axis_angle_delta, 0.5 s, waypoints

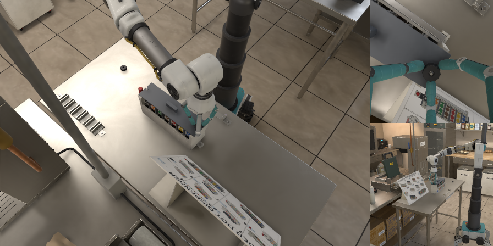R 518 40 132, 0 0 -100, 19 98 0, 26, tips 0 -19 199, 17 9 199, -18 10 200. Base. Camera 964 184 998, -44 -19 -88, -42 91 1

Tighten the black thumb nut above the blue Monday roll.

position: 0.0 0.0 0.0; rotation: -0.04 0.00 1.00 11.5; gripper: 3.4; thumb: 0.0 -0.4 0.0; index: 0.3 0.2 0.0; middle: -0.3 0.1 0.0
base: 0.0 0.0 0.0
